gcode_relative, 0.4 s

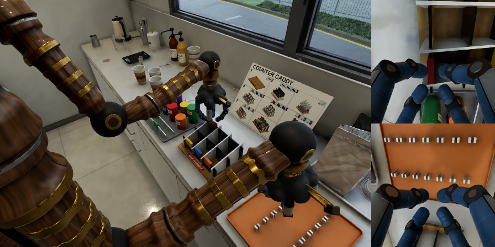R 550 -332 1055, 25 2 -97, -68 71 -16, 25, tips 0 -23 179, 22 0 178, 0 22 178, -23 0 178. L 642 126 1004, 4 1 -100, -71 -70 -4, 30, tips 0 25 179, 25 0 179, 0 -25 178, -25 0 178. Base. Camera 174 -486 1641, 36 67 -65, 84 -54 -9

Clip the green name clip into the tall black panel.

T1 G91 G1 X0.0 Y0.0 Z0.0 A0.0 B0.0 C0.0 S24.9
T2 G91 G1 X-44.9 Y64.4 Z10.0 A0.0 B0.0 C0.0 S30.1
